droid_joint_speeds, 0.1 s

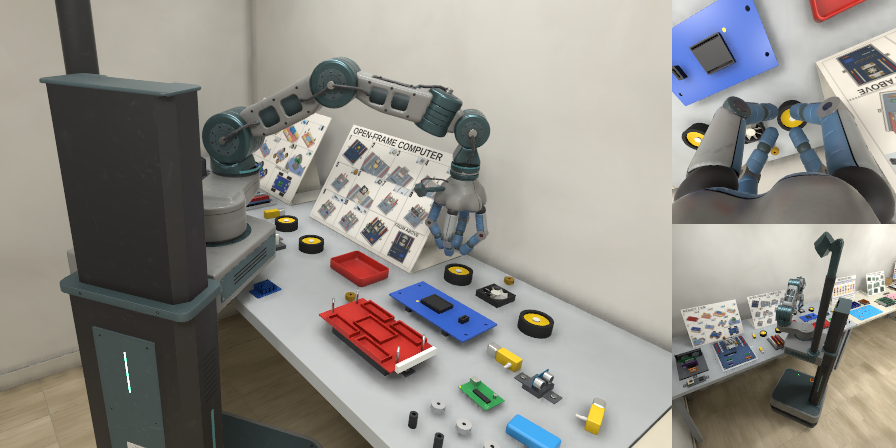R joints -12 96 52 59 -3 69 -70, 281 -473 101, 2 0 -100, 98 -20 2, 29, tips 0 -24 157, 24 0 157, 0 24 157, -25 0 157. Torso joints 589. Base. Camera -762 -521 558, 88 27 -39, 32 -95 5

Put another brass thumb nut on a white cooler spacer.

[1.21, -1.37, 0.48, -0.85, -0.08, 0.35, -0.52, 0.82, 0.000, 0.000, 0.000, 0.000, 0.000, 0.000, 0.000, 0.000, 0.000, 0.000, 0.000, 0.000, 0.000, 0.000, 0.000, 0.00]
